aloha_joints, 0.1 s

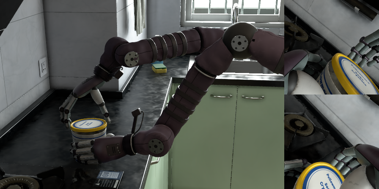R joints -14 78 28 32 -50 45 13, 839 80 125, -1 8 -100, 92 39 2, 112, tips 15 -23 138, 21 104 140, 4 104 140, -12 98 136, -27 99 121. L joints -20 69 -24 87 3 -46 79, 832 90 63, 66 -68 -31, -72 -70 0, 100, tips 15 19 139, 21 -96 141, 4 -95 142, -12 -94 137, -28 -93 121. Torso joints 528. Camera 494 1206 611, 14 -94 -32, -99 -15 -1
[-0.348, 1.203, -0.412, 1.517, 0.053, -0.809, 1.387, 0.87, 0.015, 0.019, 0.139, 0.021, -0.096, 0.141, 0.004, -0.095, 0.142, -0.012, -0.094, 0.137, -0.028, -0.093, 0.121, -0.249, 1.367, 0.488, 0.564, -0.874, 0.790, 0.229, 0.98, 0.015, -0.023, 0.138, 0.021, 0.104, 0.140, 0.004, 0.104, 0.140, -0.012, 0.098, 0.136, -0.027, 0.099, 0.121, 0.528]

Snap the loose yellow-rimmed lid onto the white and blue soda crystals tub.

[-0.346, 1.202, -0.410, 1.518, 0.048, -0.811, 1.390, 0.74, 0.013, 0.003, 0.143, 0.020, -0.080, 0.141, 0.005, -0.087, 0.141, -0.012, -0.090, 0.137, -0.028, -0.093, 0.121, -0.248, 1.373, 0.492, 0.560, -0.870, 0.790, 0.228, 0.85, 0.014, -0.012, 0.141, 0.021, 0.098, 0.141, 0.004, 0.099, 0.140, -0.012, 0.098, 0.136, -0.027, 0.099, 0.121, 0.528]
